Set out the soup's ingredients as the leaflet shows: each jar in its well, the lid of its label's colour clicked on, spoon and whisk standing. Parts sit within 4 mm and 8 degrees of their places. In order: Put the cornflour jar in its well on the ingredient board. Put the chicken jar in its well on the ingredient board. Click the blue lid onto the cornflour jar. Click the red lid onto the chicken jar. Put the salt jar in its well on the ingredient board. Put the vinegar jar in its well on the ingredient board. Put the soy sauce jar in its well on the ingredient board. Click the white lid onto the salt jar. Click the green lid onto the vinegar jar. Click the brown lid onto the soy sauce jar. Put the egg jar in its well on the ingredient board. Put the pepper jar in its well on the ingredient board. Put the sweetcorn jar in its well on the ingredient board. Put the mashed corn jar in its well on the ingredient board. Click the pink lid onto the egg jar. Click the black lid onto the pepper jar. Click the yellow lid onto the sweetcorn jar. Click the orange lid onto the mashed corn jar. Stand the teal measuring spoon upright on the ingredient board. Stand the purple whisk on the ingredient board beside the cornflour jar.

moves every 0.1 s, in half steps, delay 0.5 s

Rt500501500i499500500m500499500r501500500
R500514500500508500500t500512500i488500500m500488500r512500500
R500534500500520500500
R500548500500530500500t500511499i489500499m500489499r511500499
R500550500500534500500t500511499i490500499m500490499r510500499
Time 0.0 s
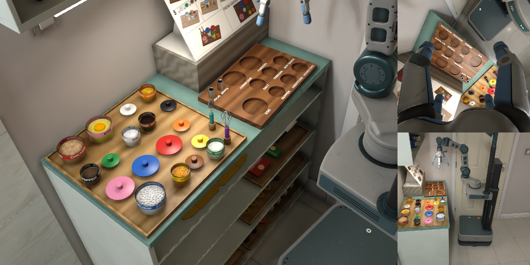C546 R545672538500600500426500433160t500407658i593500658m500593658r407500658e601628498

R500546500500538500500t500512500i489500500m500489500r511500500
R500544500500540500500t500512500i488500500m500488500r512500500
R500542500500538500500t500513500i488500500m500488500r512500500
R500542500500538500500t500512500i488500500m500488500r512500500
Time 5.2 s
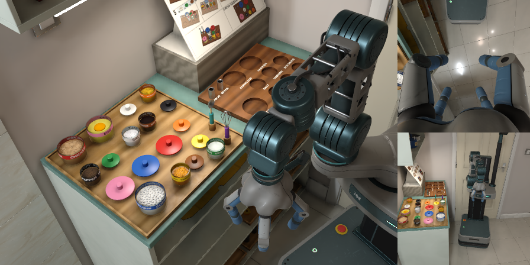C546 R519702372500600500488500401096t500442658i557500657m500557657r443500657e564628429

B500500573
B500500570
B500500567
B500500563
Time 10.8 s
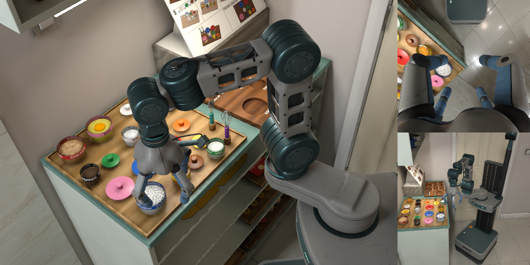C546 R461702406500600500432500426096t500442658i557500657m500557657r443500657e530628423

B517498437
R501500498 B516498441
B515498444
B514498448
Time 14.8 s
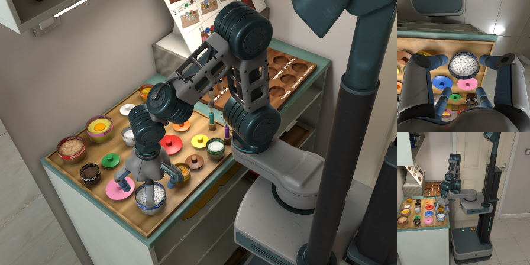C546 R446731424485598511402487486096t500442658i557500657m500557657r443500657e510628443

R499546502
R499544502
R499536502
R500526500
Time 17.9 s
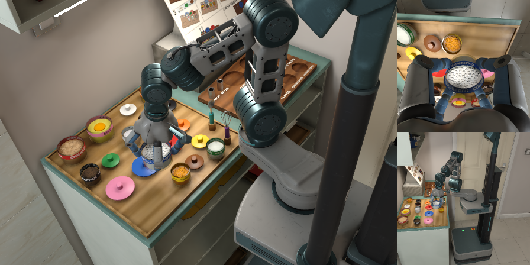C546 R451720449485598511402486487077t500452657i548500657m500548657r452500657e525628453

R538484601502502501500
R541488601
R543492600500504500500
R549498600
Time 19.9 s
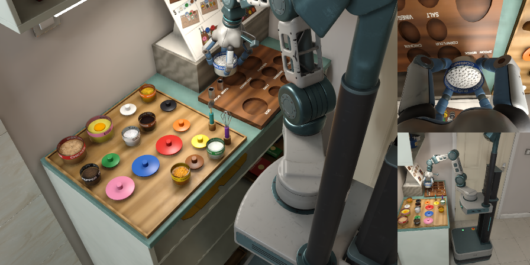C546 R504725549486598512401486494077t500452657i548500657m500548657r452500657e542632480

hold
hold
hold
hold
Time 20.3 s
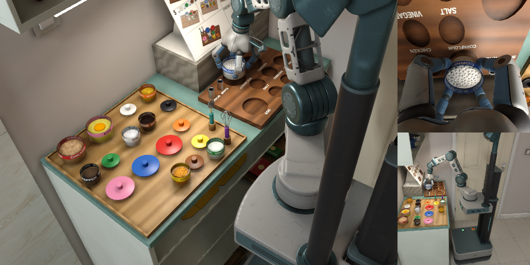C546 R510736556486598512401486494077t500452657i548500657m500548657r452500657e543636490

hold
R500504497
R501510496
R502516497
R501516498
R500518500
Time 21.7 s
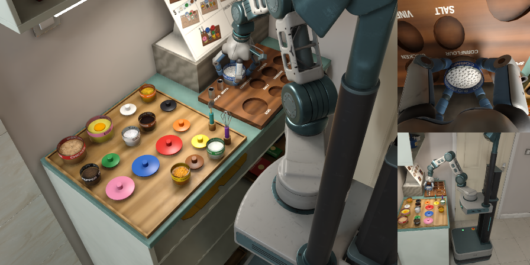C546 R510743556486598512401487494077t500452657i548500657m500548657r452500657e541638493

R500494500t500496500i504500500m500504500r496500500
R500474500t500493501i507500501m500508500r492500500e511494488
R497448498t500493501i507500501m500508500r492500500e515488476
R492422487i505500500m500505500r495500500
R480410473i502500500
R464420451
R449438431
R437458420499500502500
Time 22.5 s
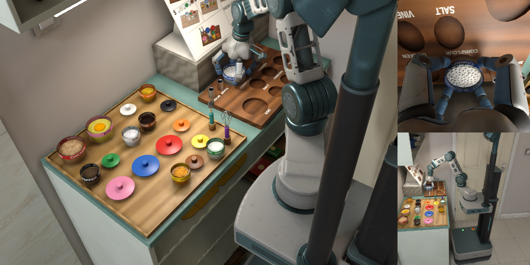C546 R510742556486598512401487494084t500448657i552500657m500552657r449500657e542638492

R431472415
R427482417
R420488423
R414492428
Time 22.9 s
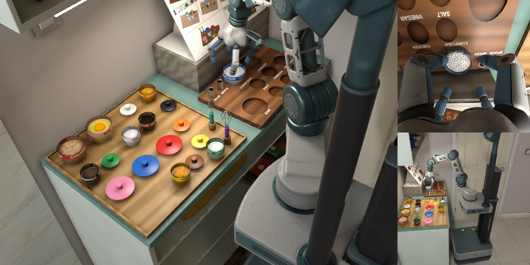C546 R506724550486598513401486494096t500442658i558500657m500557657r443500657e544632482

R412496431499500502500
R408500436
R405502441
R401506446502500501500
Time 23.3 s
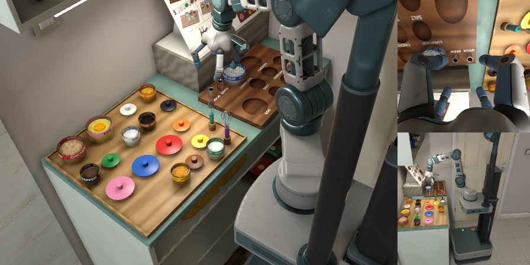C546 R492717533485598513401486495096t500442658i558500657m500557657r443500657e542629470

R400508450
R399508452500498503500
R398510453
R398510453500500503500
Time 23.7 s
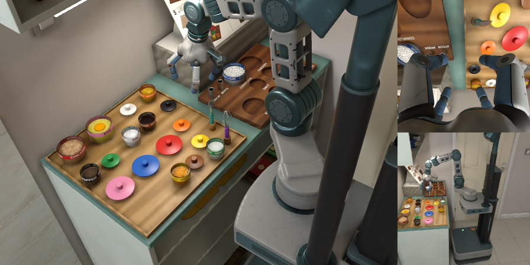C546 R474716519484598513401485495096t500442658i558500657m500557657r443500657e536628466

R398510453
R398510453e426518496
R400510455500500503500
R401512453
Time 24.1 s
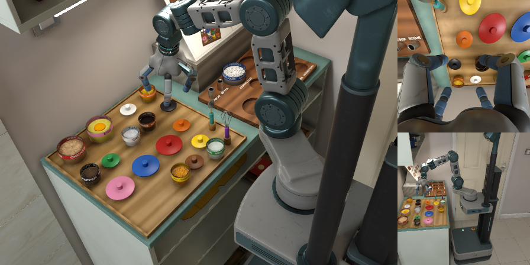C546 R455718509484598513401485495096t500442658i558500657m500557657r443500657e522629466

R399512452
R398510453502498504500
R400510455
R400510455
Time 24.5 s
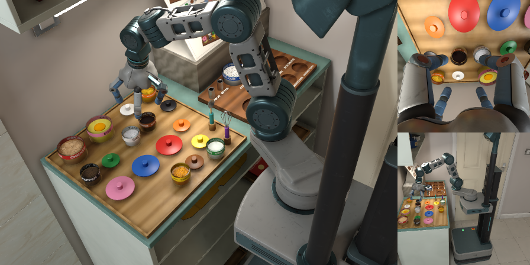C546 R434720499483598513401484495096t500442658i558500657m500557657r443500657e506633465

R398510453
R402514454
R412520458
R437530472
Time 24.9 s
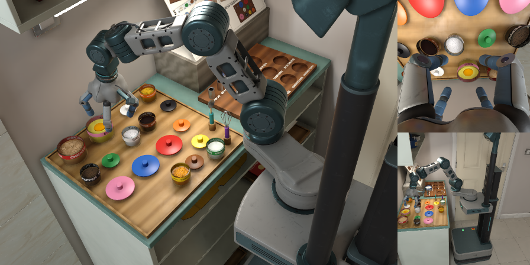C546 R410722488482597513402483494096t500442658i558500657m500558657r443500657e488638461

R465536484
R486524495
hold
hold
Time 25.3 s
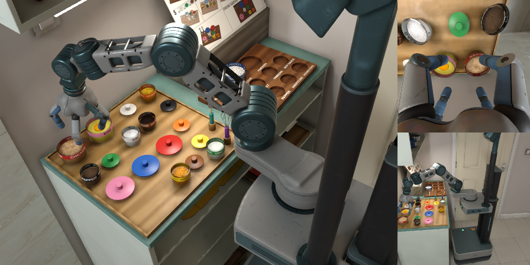C546 R389725478482597513402482494096t500442658i558500657m500558657r443500657e470648455

hold
hold
R499518502
R500538503
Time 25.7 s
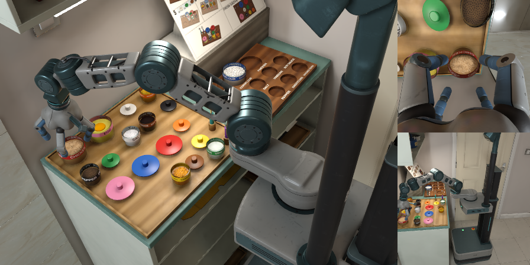C546 R379731474482597514402482494096t500442658i558500657m500558657r443500657e461655452

R500548503
R500542503
R500534500
R500526500
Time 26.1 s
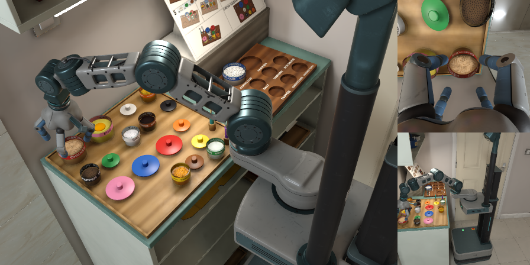C546 R379731474481597514402482494096t500442658i558500657m500558657r443500657e461654452

hold
R502504501
hold
R500500500
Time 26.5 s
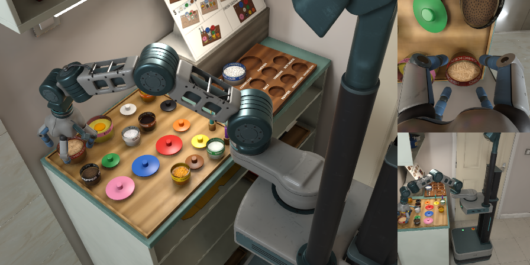C546 R379739474481597514402482494096t500442658i558500657m500558657r443500657e460657453

hold
Rt500512500i488500500m500489500r511500500
Rt500507499i489500499m500489499r511500499
Rt500503500i497500500m500496500r504500500
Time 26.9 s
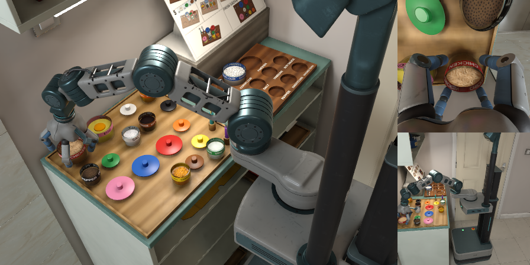C546 R379743474481597514402482494096t500442658i558500657m500558657r443500657e459658453

Ri501500500r500500501
Rt500513498i482500497m500483497r517500497
Rt500525493i464500489m500465489r535500489
Rt500532489i454500481m500455481r545500481
Rt500529490i456500482m500457482r542500482
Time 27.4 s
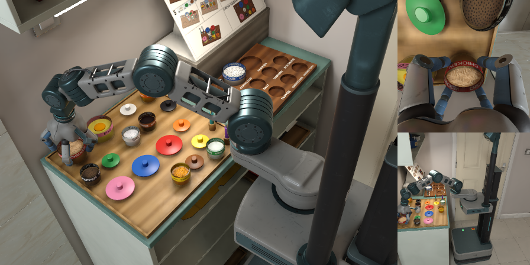C546 R379743474481597514402482494083t500449658i551500658m500551657r450500657e459658453

R502488501t500527492i458500484m500459484r540500484
R503466502502500501500t500525492i460500485m500461485r538500485
R514440505t500525493i461500486m500462486r537500486
R529418508t500524493i462500486m500463487r536500487
R550414519i462500487r535500487
R573426528
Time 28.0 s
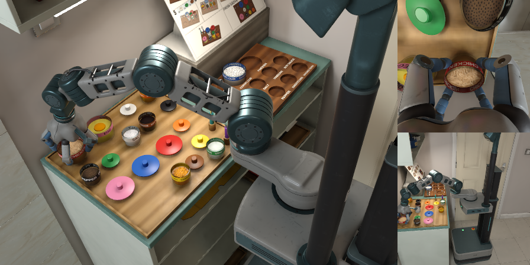C546 R379743474481597514402482494078t500452657i549500657m500549657r453500657e459658453

R590446536t500523493i463500487m500464487e586450528
R599464537t500523494r535500488
R605478539
R605486539m500464488
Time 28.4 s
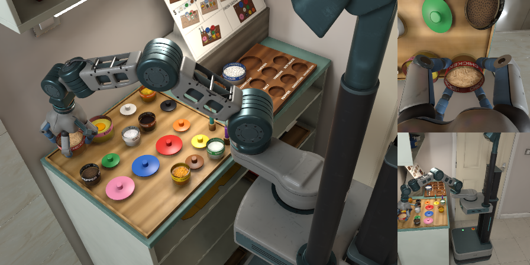C546 R382732475480597514402481494078t500452657i550500657m500549657r453500657e464652453

R607488540
R607488540
R605488539
R605490539
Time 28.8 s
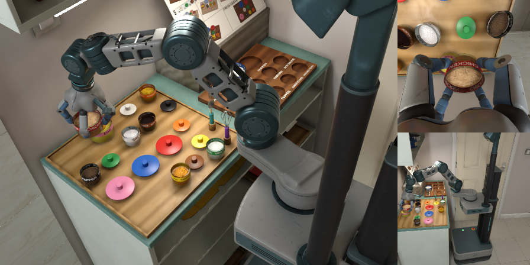C546 R399721482480597515402481494078t500452657i550500657m500549657r453500657e481641458

R604490541
R606488542
R603490542
R602490544
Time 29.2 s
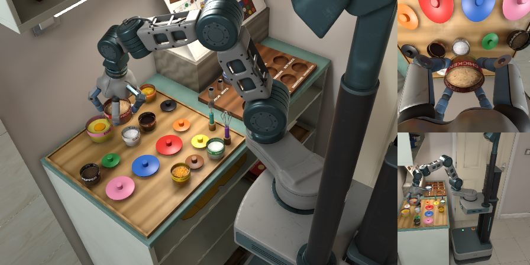C546 R421718490480597515402481494078t500452657i550500657m500549657r453500657e501634462

R601492548
R599494554
R595498559
R592498564i463501487r534501488
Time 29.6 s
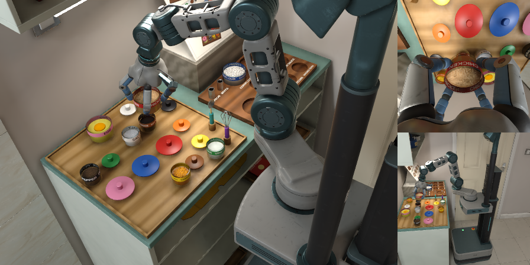C546 R443716499480597515402481494078t500452657i550500657m500549657r453500657e520630463

R588500569
R585502574
R580504577
R575506581e519504538
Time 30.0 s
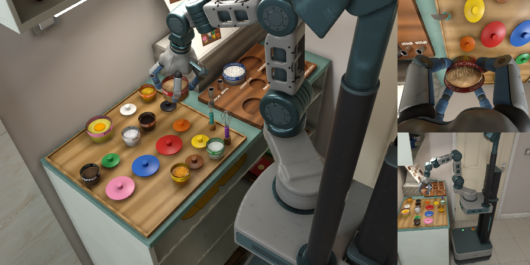C546 R465715509480597514402481494078t500452657i550500657m500549657r453500657e535628463

R572508584
R571510586
R568510586
R567510588
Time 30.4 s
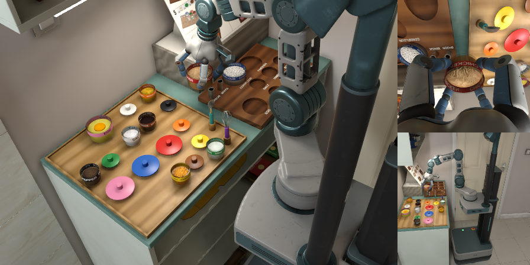C546 R483715524480597514402481494078t500452657i550500657m500549657r453500657e543628465

R570510588
R568510586
R568514586
R565524584
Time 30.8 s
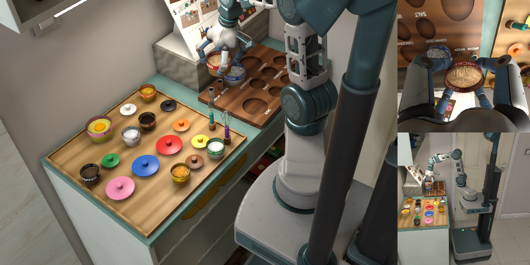C546 R499717541480597514402481493078t500452657i550500657m500549657r453500657e546630474

R556542573
R543560556
R526564536
R513556517
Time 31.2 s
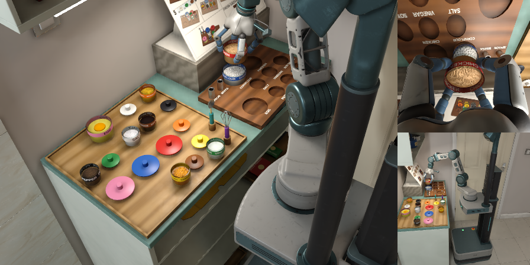C546 R513720560481597513402481494078t500452657i550500657m500549657r453500657e549634487

R502536504
R500516500501502498500i463501487m501464487r534501488
R498502499i463501487m501464487r534501488
Ri463501487m501464487r534501488
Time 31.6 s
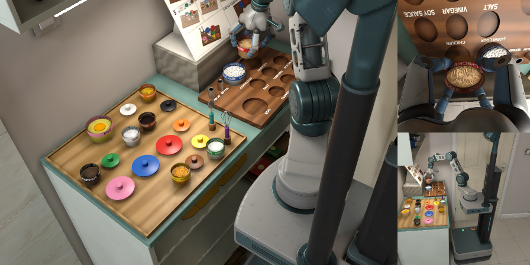C546 R524727574480597513402481494078t500452657i550500657m500549657r453500657e552642500

Ri463501487m501464487r534501488
Ri463501487m501464487r534501488
Ri463501487m501464487r534501488
R501502498i463501487m501464487r534501488
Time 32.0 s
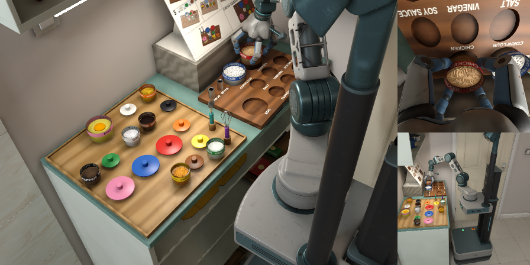C546 R527737578481597514402481494078t500452657i550500657m500549657r453500657e552645504

R501508498i463501487m501464487r534501488
R501514498i463502487m501464487r534502488
R500516500i463502487m501464487r534502488
R500516500i463502487m501464487r534502488
R501518498i463502487m501464487r534502488
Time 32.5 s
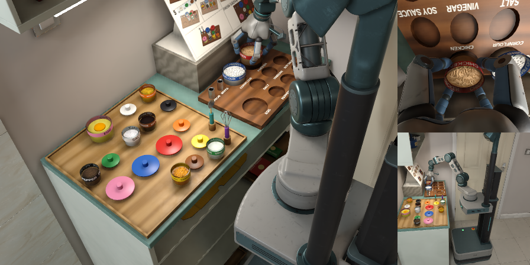C546 R527737578481597514402482494078t500452657i550500657m500549657r453500657e551645504

R500516497i463502487m501464487r534502488
R500508500i463502487m501464487r534502488
Ri463502487m501464487r534502488
Ri463502487m501464487r534502488
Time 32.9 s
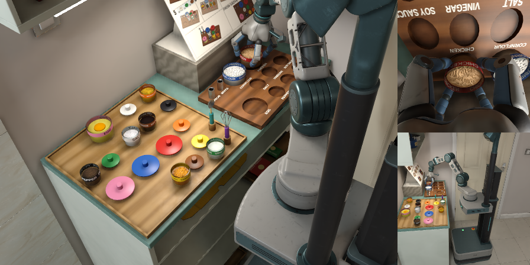C546 R527740578481597514402482494078t500452657i550500657m500549657r453500657e551646505

Ri463502487m501464487r534502488
R500504500t500517496i471501492m501472492r526501492
R500502500t500506499i490500498m500490498r509500498
Rt500499500i501500500m500501500r499500500
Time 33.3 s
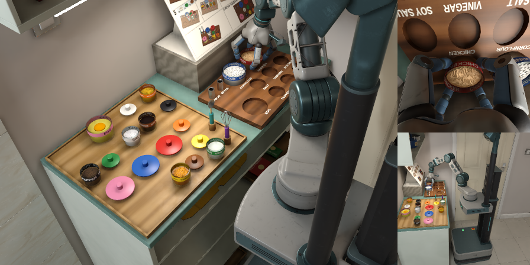C546 R527743578481597514402482494078t500452657i549500657m500549657r453500657e551647506

R500500500502500501500t500497500i503500500m500503500r497500500
R500494500t500495500i505500500m500505500r495500500
R500474500t500492500i507500500m500507500r491500500
R498450496t500494500
R493424485i503500500r495500500
R486412472m500501500r499500500e505468459
R473420448498500499500t500500501
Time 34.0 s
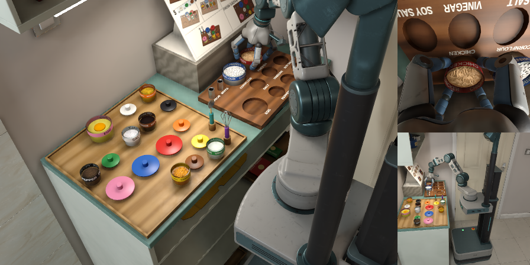C546 R527743578481597514402482494082t500450657i551500657m500551657r451500657e551647506

R465438425497500498500
R456458411495498496500
R452470406
R451474403495500496500
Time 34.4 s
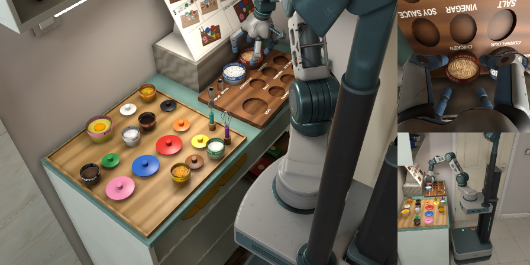C546 R526736577481597515402481494095t500442657i558500657m500557657r443500657e552643502

R453474402495500496500
R451476403496500495500
R451478403495500494500
R447480403494498495500
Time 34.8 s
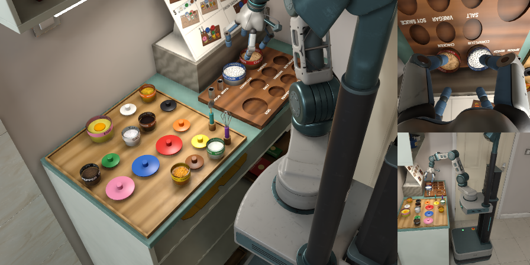C546 R519720562482597514402483494096t500442658i558500657m500557657r443500657e551635488

R446482404494498495500
R443488405494500495500
R439492407495500494500e500500473
R434498410495500494500
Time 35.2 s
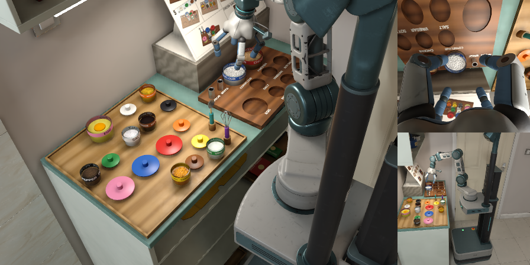C546 R510714542485598512401485495096t500442658i558500657m500557657r443500657e550629472

R434504413494500495500
R431510415494498495500
R427514417495498496500
R425520423496500495500
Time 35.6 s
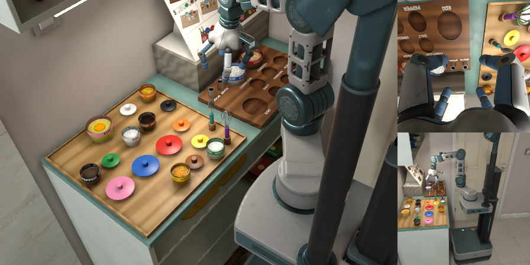C546 R499711522488599509401488495096t500442658i558500657m500557657r443500657e549628461

R422526427496500495500
R421530428495500496500
R420530430495498496500
R422532431
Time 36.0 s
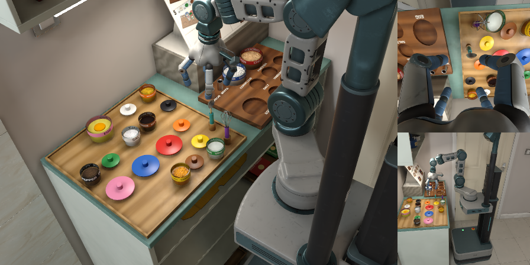C546 R485711503492599506400492496096t500442658i558500657m500557657r443500657e547628459

R420532433497500498500
R422532431497500498500
R420532433497500498500
R422536434
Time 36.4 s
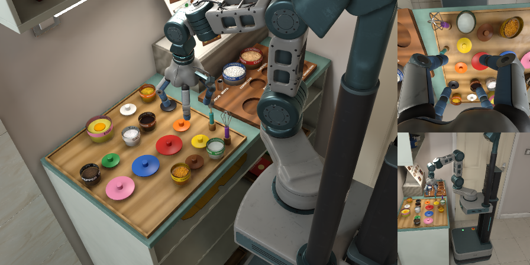C546 R469716487496600504400496496096t500442658i558500657m500557657r443500657e535628459

R430540440497500500500
R453544456
R475542477
R490526493
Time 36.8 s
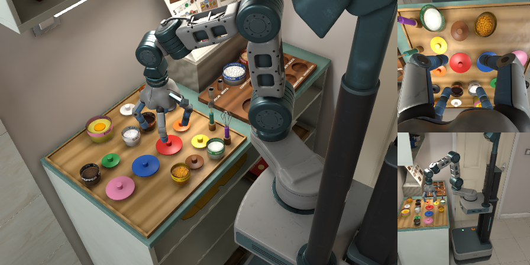C546 R453723473499600501400499496096t500442658i558500657m500557657r443500657e518629459

R498510499500500500500
hold
hold
hold
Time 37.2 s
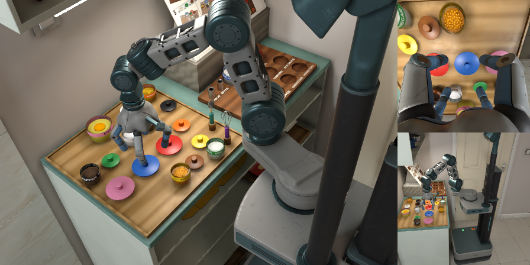C546 R439730461500600500400500496096t500442658i558500657m500557657r443500657e501632455

R499510502t500512500i488500500m500488500r512500500
R499522502
R500530500t500512500i488500500m500488500r512500500
R500532500t500512500i488500500m500488500r512500500
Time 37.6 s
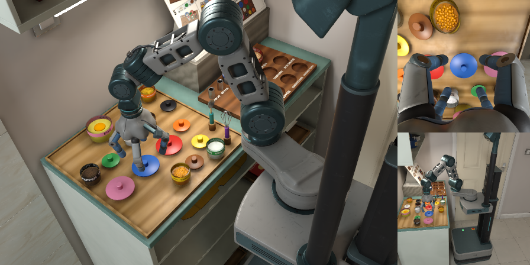C546 R437735459500600500400500496096t500442658i558500657m500557657r443500657e499632455

R500530500t500504499i496500499m500496499r504500499
R500526500t500513496i481500495m500482495r518500495
R502522501t500503500i497500500m500497500r503500500
R500518500t500512497i483500495m500483495r517500495
Rt500497502i504500502m500504502r496500502
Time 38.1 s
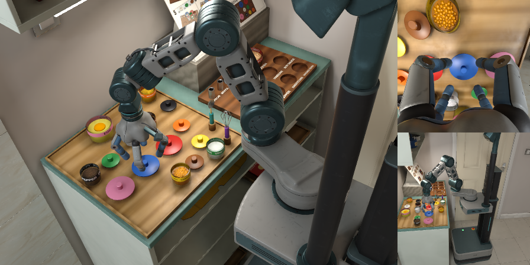C546 R437739459500600500400500496074t500454658i547500657m500547657r453500657e497633455

Ri504500502m500504502r496500502
hold
hold
Rt500506500i496500501m500496501r504500501
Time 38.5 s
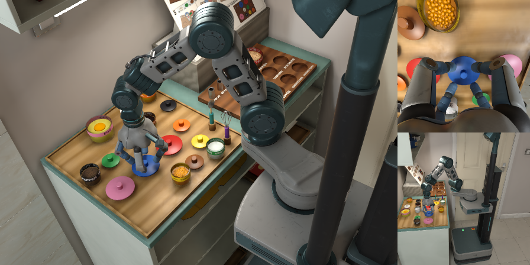C546 R437744459500600500400500496051t500465656i535500655m500535655r465500655e493635455

Rt500512500i489500500m500489500r511500500
Rt500512500i488500500m500489500r511500500
Rt500512500i488500500m500488500r512500500
Rt500511500i488500500m500488500r512500500
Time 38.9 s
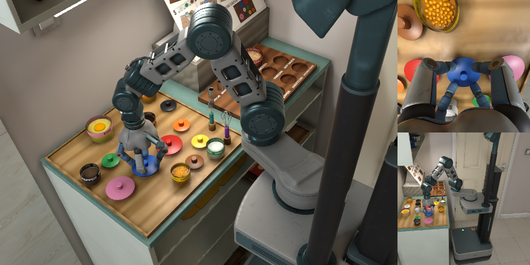C546 R437746459500600500400500496052t500464657i535500657m500535656r465500656e493635455

Rt500506500i495500500m500493500r507500500
Rt500504500i494500500m500495500r505500500
Rt500503498i496500498m500496498r504500498
Rt500509496i487500494m500488494r512500494
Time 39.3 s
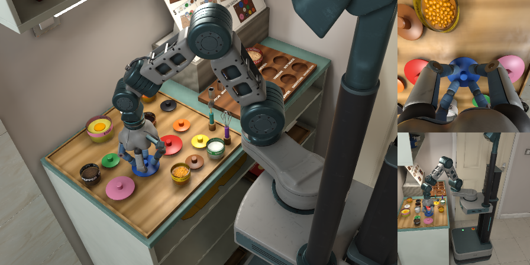C546 R437746459500600500400500496033t500475658i526500657m500527657r473500657e493635455

Rt500513493i481500489m500481489r519500489
Rt500513493i481500489m500480489r519500489
Ri481500489m500480489
R502496501t500513493i480500488m500480488r519500489
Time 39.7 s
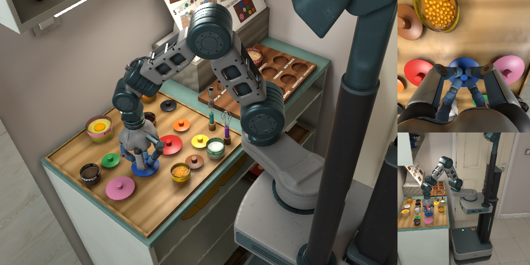C546 R437746459500600500400500496017t500483658i519500658m500518658r482500657e493635455

R505476506i479500488m500479488r520500489
R511454515t500514492m500478487r520500488
R527440537
R544440559
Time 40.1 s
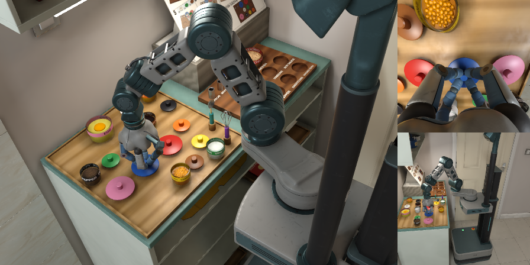C546 R437746459500600500400500496012t500485656i516500656m500516656r485500656e493635455

R557452575
R563466583i478500487m500477487r521500488
R566480587e560496533
R567488588e554498531
